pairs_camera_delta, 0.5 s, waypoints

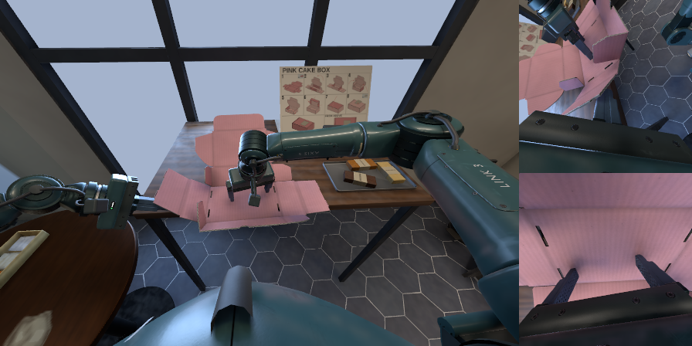R -30 62 539, -9 54 84, -95 21 -24, 103. L -244 84 447, 71 21 67, -32 95 4, 0. Base. Head -6 42. Camera 1262, 0 -75 -67

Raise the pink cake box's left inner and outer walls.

R: position x=+1 y=+12 z=+8 rotation rx=-1.5 ry=-0.4 rz=+0.4 grip=+1 | L: position x=+64 y=-52 z=-14 rotation rx=+4.6 ry=-4.9 rz=+14.5 grip=+1 | base forward=+0 left=+0 turn_left=+0.0
